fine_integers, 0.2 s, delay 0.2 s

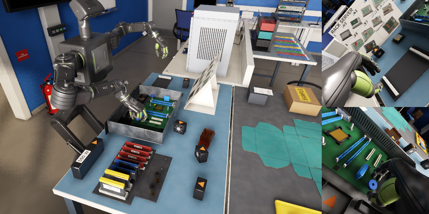R 403 -178 38, 1 0 -100, 100 9 1, 34, tips 15 22 124, 24 71 126, 6 72 125, -10 40 66, -21 40 60. L 349 403 192, 0 -1 -100, -96 26 0, 23, tips 15 -28 124, 24 -66 126, 6 -66 125, -10 -40 66, -21 -40 59. Base. Camera 787 -1040 745, -23 80 -56, 95 30 3
40268,-17793,3824,21115,23202,149,3409,1483,2241,12420,2367,7134,12601,571,7167,12503,-984,3997,6637,-2116,3952,5953,34921,40349,19230,19039,-24958,108,2334,1457,-2774,12400,2360,-6586,12556,620,-6630,12493,-1001,-4028,6585,-2131,-3952,5924,0,0,0

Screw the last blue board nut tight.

39937,-17584,3656,21044,23240,113,3301,1496,2414,12420,2369,6860,12542,673,6917,12502,-990,3945,6603,-2089,3954,5954,34937,40342,19232,19038,-24957,100,2351,1478,-2709,12406,2353,-6653,12521,660,-6645,12494,-1005,-4037,6600,-2098,-3951,5923,14,1,-4
